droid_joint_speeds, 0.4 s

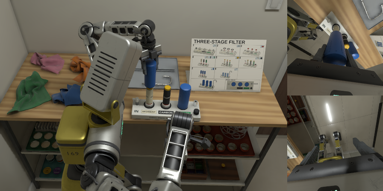R joints 132 44 -94 117 -52 98 -105, 309 -143 1113, 0 0 -100, 0 -100 0, 110. L joints 46 129 -15 125 -41 94 142, 224 355 1126, 11 -14 -99, 84 55 1, 55. Torso joints 365. Base. Camera 195 -675 1938, 0 72 -69, 100 1 1

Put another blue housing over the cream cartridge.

[0.00, 0.00, 0.00, 0.00, 0.00, 0.00, 0.00, 0.00, 0.02, -0.01, -0.06, 0.05, -0.04, -0.05, 0.01, 0.60, 0.000, 0.000, 0.000, 0.000]
